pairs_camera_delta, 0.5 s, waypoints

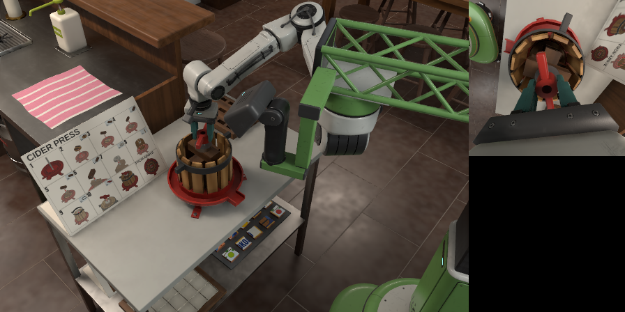R -101 -67 1418, 0 73 69, -98 -14 15, 40. Base. Camera 1172, 0 -72 -69

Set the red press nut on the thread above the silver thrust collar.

position x=-1 y=+1 z=+1 rotation rx=+0.0 ry=+16.2 rz=+15.4 grip=-39 | base forward=+0 left=+0 turn_left=+0.0
